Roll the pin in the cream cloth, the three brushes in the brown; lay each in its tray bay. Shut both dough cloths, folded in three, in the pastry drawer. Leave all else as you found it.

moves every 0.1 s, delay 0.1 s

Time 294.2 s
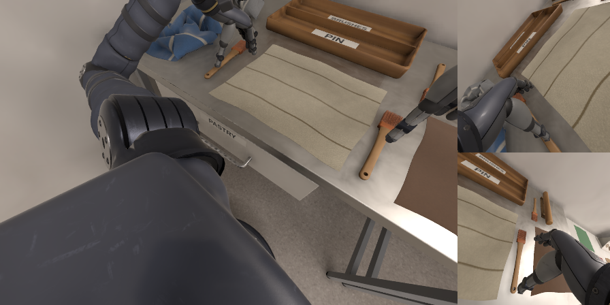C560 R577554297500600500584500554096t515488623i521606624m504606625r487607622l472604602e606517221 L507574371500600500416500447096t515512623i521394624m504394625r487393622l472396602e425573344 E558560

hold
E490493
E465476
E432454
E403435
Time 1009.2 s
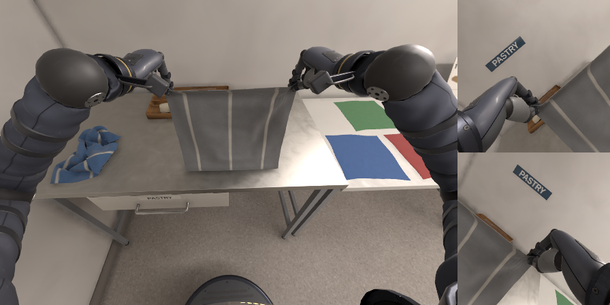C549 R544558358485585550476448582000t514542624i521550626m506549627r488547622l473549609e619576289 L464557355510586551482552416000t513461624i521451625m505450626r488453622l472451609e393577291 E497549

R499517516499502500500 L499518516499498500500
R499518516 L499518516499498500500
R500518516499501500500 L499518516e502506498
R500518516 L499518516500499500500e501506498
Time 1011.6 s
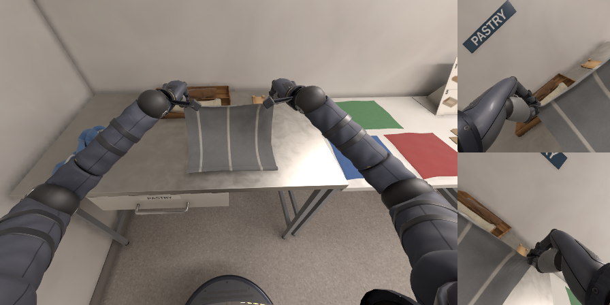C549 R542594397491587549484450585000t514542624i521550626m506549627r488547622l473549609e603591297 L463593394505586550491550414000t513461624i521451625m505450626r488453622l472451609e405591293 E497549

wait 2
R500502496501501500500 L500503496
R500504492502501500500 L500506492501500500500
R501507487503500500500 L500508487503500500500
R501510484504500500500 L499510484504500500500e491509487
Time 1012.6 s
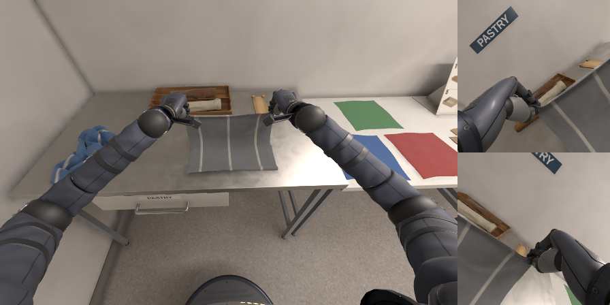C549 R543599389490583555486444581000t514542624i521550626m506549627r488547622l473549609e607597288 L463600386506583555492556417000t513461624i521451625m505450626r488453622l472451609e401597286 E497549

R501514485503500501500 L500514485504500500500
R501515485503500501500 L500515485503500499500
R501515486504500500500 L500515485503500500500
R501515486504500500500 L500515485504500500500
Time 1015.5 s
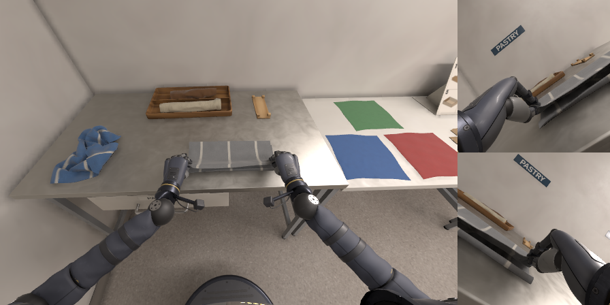C549 R544633357487567573488426566000t514542624i521550626m506548627r488547622l473549609e603621242 L464633353507568573494574433000t513461624i521451625m505450626r488453622l472451609e401620245 E497549

R500504496 L500505496
R500503497498500500500 L500504497498500501500
R500502498
hold
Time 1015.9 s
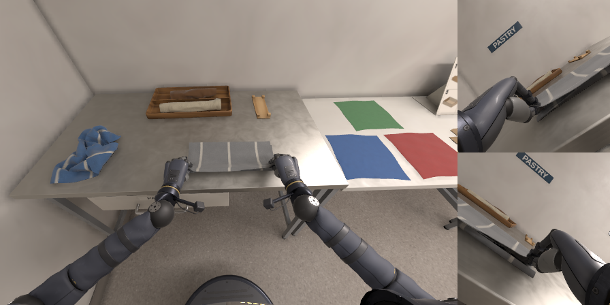C549 R544635355488570570488429569000t514542624i521550626m506548627r488547622l473549609e605620242 L464635352507571570493571430000t513461624i521451625m505450626r488453622l472451609e400620244 E497549

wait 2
Rt504526488i498484493m499492495r500501500l499501500 Lt505474488i498514493m500507495r500498500l500499500
Rt502511494i499496498m499502498r499507500l499507501 Lt503487495i500501499m499499498r500493500l499494501
Rt501494499i500509500m499512499r500514500l499513501 Lt502504499i499490500m499491499r499482502l499488501
Rt501487500i500513500m500512500r500512500l500515500 Lt501511501i498485501m499490500r500488500l500486500
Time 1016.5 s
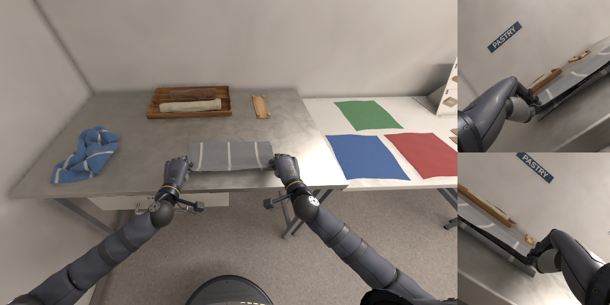C549 R544635355487570570488429569000t514542624i521552626m504550626r487551622l472553610e605620242 L464635352507571570493571430000t514460624i523450625m505448625r488449622l471447610e400620245 E497549

Rt501484501i499511498m500513499r501507499 Lt501513501i498487500m500487500
Rt500490501i500508500m500508500r500506500l501506499 Lt500509501m500492500r500496499
Rt500497501i500503500m500504500 Lt500503500m500497500l501496500
Rl500501500 Li501500500r500497500
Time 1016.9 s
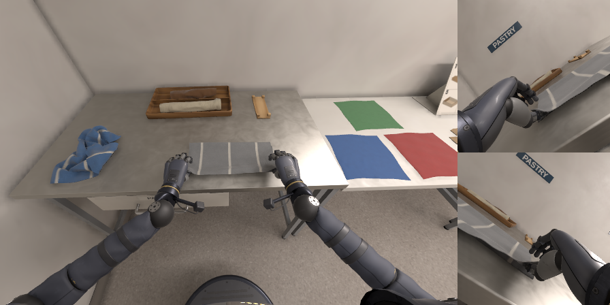C549 R544635355488570570488429569021t515529624i521565625m504564625r488563621l473566609e605620242 L464635352507571570493571430021t515471624i520435626m504435625r487437622l472435610e400620245 E497549

Lt500499500i501501500
hold
hold
R501500492e506496496 L500499493
R503499485e509493490 L499498485
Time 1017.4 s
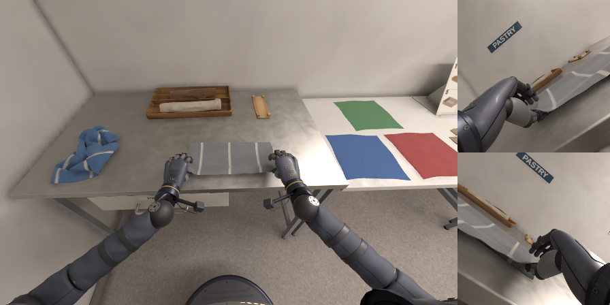C549 R544635354488570570488429569021t515529625i521565625m504565625r487565622l472567609e605620242 L464635351507571570493571430020t515471624i521436626m504436625r487435622l473433610e400620245 E497549

R507495480499499499500e513490484 L496494479500501499500
R510490477499497500500e517486483 L493490476500502499500
R514483479500496500500e525479485 L489484478500503500500
R517477483500496500500e530472490 L486478482500504500500
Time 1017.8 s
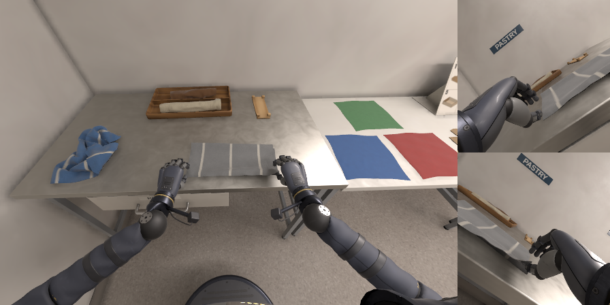C549 R548632345486571569486430570021t515529625i521565625m504565625r487565622l472567609e611616236 L462632342509571570492571430020t515471624i521436626m504436625r487435622l473433610e396617239 E497549

R518477489499496500500e530468497 L484477488499504500500
R517480495499496499500e529466502 L482480493498503500500
R517482500498495499500e528463508 L481482498496503501500
R516484503496494498500e527460512 L481484501494503502500
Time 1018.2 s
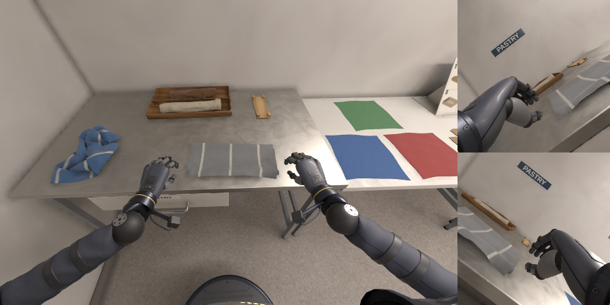C549 R555623341482572567481431569021t515529625i521565625m504565625r487565622l472567609e624602234 L455623337513572568488569429020t515471624i521436626m504436625r487435622l473433610e384607236 E497549

R515485504495494498500 L479485504494503502500
R515486506495494498500 L477486505494503502500
R516487508495494498500 L476486506493502501500
R515487509496494498500 L475487507493502501500
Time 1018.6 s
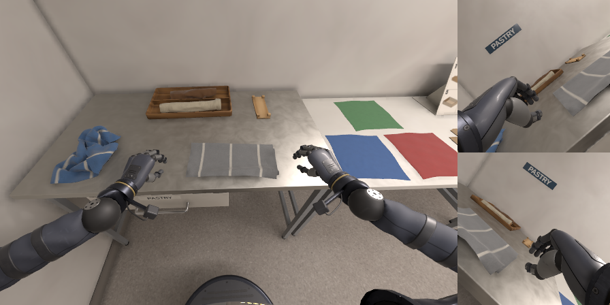C549 R562617343478577560472436572021t515529625i521565625m504565625r487565622l472567609e634584239 L445617338513579560483562423020t515471624i521436626m504436625r487435622l473433610e373591239 E497549

R514488512496494498500 L474488510493503502500
R514490514495494498500 L473489513494503502500
R513491515495495498500 L474491514494502502500
R512493516496496498500 L475494514494502501500
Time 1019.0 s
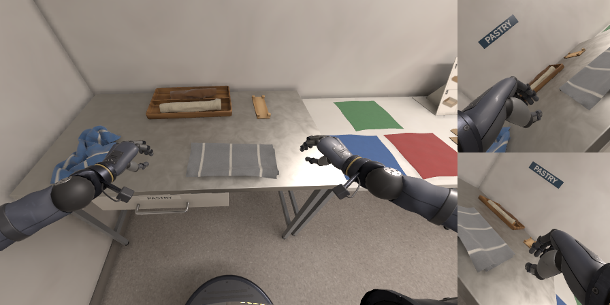C549 R568612348475582552464442573021t515529625i521565625m504565625r487565622l472567609e639568246 L434612343513585552478553418020t515471624i521436626m504436625r487435622l473433610e367575240 E497549

R511494515497496498500 L477495514496502501500
R509495514498496499500 L481496513497501501500
R507496514498497500500 L484497513497501501500
R505498513498497499500 L485497513497501501500
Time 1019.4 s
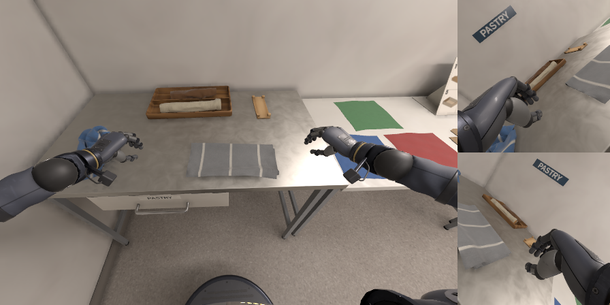C549 R573610354474584547458446573021t515529625i521565625m504565625r487565622l472567609e639561251 L424610349513588546475548416020t515471624i521436626m504436625r487435622l473433610e365568241 E497549

R505498513498497499500 L484498512497501500500
R506497514498498499500 L484499512497501500500
R506497514498498499500 L484499513497501501500
R503499509 L490499509498501501500
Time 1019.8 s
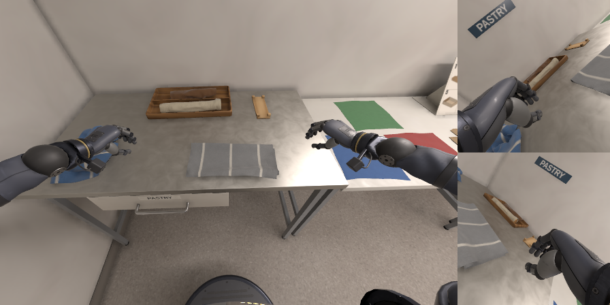C549 R575609360474586543455449574021t515529625i521565625m504565625r487565622l472567609e639560256 L417609354513590542474544414020t515471624i521436626m504436625r487435622l473433610e365566244 E497549

R501500504499499500500
L500500500
hold
hold
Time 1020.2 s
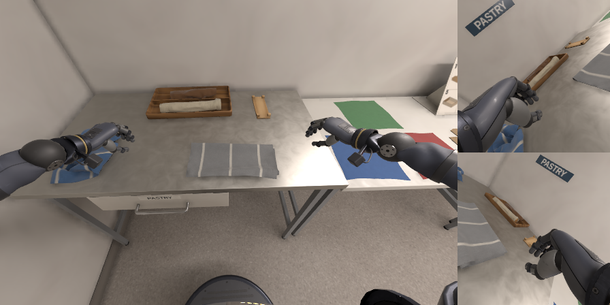C549 R576609362473587542454450573021t515529625i521565625m504565625r487565622l472567609e638560258 L416609356513591540473542414020t515471624i521436626m504436625r487435622l473433610e365566245 E497549

B504500507
B511500521
L499501501 B519501539
R497501503 L498502502 B525501553
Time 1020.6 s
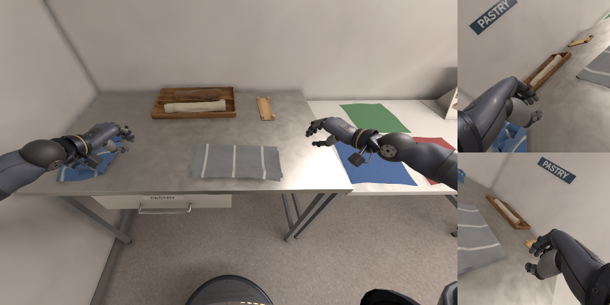C549 R576609362473587542454450573021t515529625i521565625m504565625r487565622l472567609e638560256 L415608356513590541473543414020t515471624i521436626m504436625r487435622l473433610e365566247 E497549

R496501503 L497502502 B530502561
B532502565
B531502564
B528502557
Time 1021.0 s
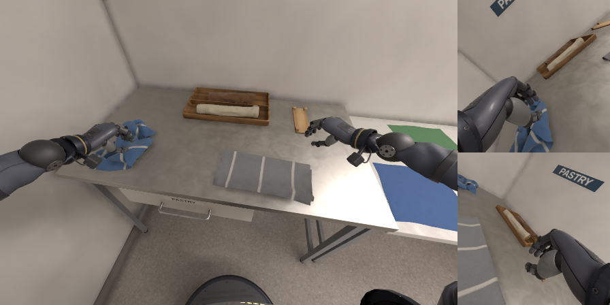C549 R575609362473587542454450574021t515529625i521565625m504565625r487565622l472567609e639560252 L415609355513591540473542414020t515471624i521436626m504436625r487435622l473433610e366566246 E497549

B523501546
B515501530
R502499498 B507500514
R503498497501500500500 L503498498
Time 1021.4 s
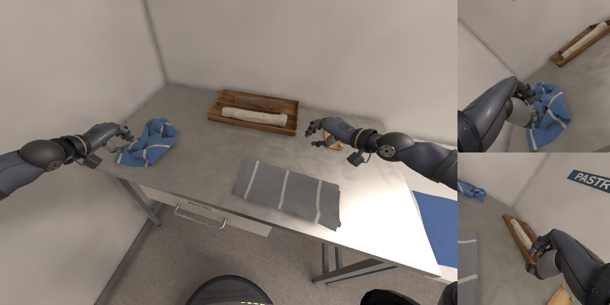C549 R575609362474587541454451574021t515529625i521565625m504565625r487565622l472567609e639560256 L416609355513591540473542414020t515471624i521436626m504436625r487435622l473433610e366566244 E497549

hold
hold
hold
R499501501
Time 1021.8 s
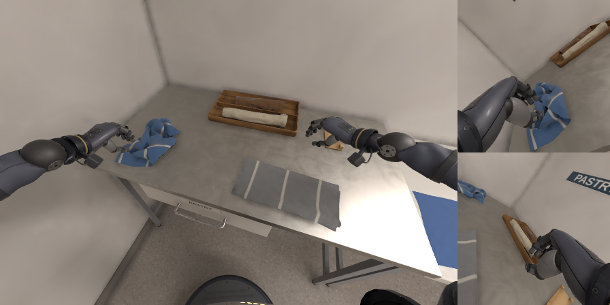C549 R576609362474587542454450573021t515529625i521565625m504565625r487565622l472567609e638560258 L416609356513590541473543414020t515471624i521436626m504436625r487435622l473433610e365566245 E497549

hold
hold
hold
hold
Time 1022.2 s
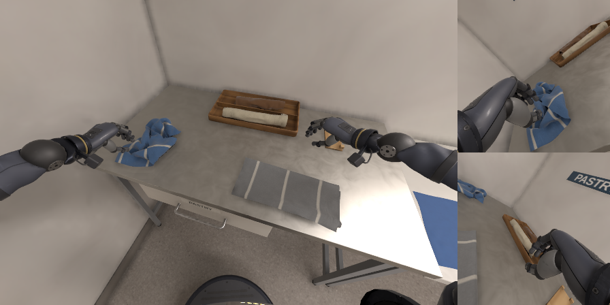C549 R576609362474587542454450573021t515529625i521565625m504565625r487565622l472567609e638560258 L416609356513591540473542414020t515471624i521436626m504436625r487435622l473433610e365566245 E497549

hold
hold
hold
hold
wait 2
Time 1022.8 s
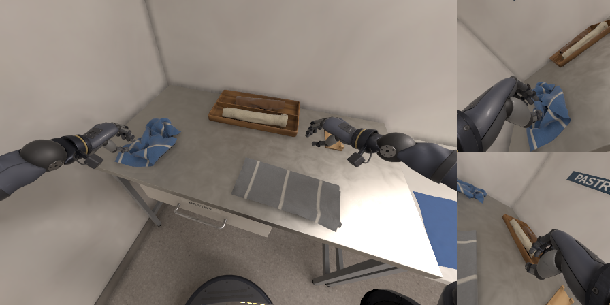C549 R576609362474587542454450573021t515529625i521565625m504565625r487565622l472567609e638560258 L416609356513591540473542414020t515471624i521436626m504436625r487435622l473433610e365566245 E497549

E513500
E538500
E566500
E581500
E576500
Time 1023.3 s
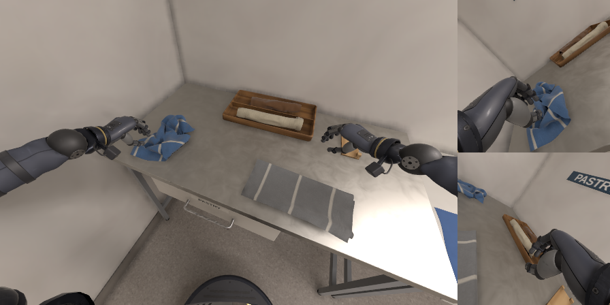C549 R592609351479587545464450579021t515529625i521565625m504565625r487565622l472567609e641560240 L433609366518591538462542418020t515471624i521436626m504436625r487435622l473433610e368566263 E505549

E551500
hold
hold
hold
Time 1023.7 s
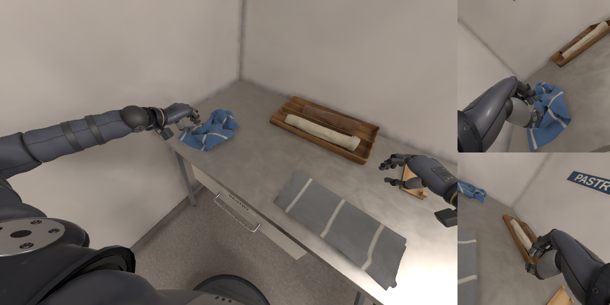C549 R620609324492587549485450585021t515529625i521565625m504565625r487565622l472567609e638560204 L470609379528591532442542431020t515471624i521436626m504436625r487435622l473433610e381566297 E520549

hold
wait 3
L501500500
R499500501 L502500500 B500500502
R498500502 L502500500 B500500504
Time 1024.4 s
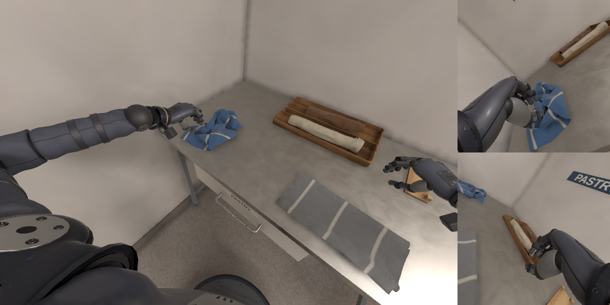C549 R621609323492587549486450586021t515529625i521565625m504565625r487565622l472567609e638560202 L472609380528591532441542431020t515471624i521436626m504436625r487435622l473433610e382566298 E520549

R497500503500499500500 L502500501500501500500 B500500506
R497500503 L503500501 B500500507
R498500503500499500500 L505500501500501500500 B500500509
R498499503 L507500501500501500500 B500500510
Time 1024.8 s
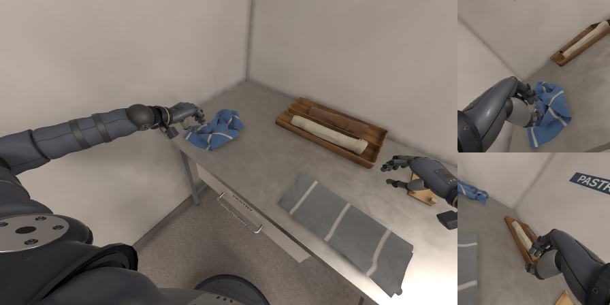C549 R620609324492587549485450585021t515529625i521565625m504565625r487565622l472567609e638561203 L473609380528591532440542432020t515471624i521436626m504436625r487435622l473433610e383567299 E520549

R497499503 L509500501500502500500 B500500512
R497500503 L511499501 B500500513
R498500502500499500500 L512499502500502500500 B500500514
R499500502 L514500502500503500500 B500500515
